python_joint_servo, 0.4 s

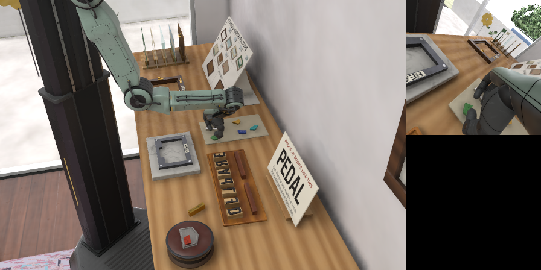R joints -43 10 80 34 -104 -111, 294 333 873, 0 0 -100, -93 36 0, 15, tips 23 32 128, 23 81 130, 8 52 90, -13 48 80. Torso joints 825. Base. Camera 1246 -785 1979, -54 59 -60, 76 65 -4
arm.servo_j([-0.758, 0.172, 1.389, 0.587, -1.819, -1.940])
arm.gripper.move(0.015)
arm.move_thumb(0.023, 0.032, 0.128)
arm.move_index(0.023, 0.081, 0.130)
arm.move_middle(0.008, 0.052, 0.090)
arm.move_ring(-0.013, 0.048, 0.080)
torso.move(0.825)
base.move(0.000, 0.000, 0.000)

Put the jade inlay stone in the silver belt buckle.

arm.servo_j([-0.757, 0.179, 1.328, 0.580, -1.773, -1.972])
arm.move_thumb(0.022, 0.032, 0.128)
arm.move_ring(-0.013, 0.049, 0.079)
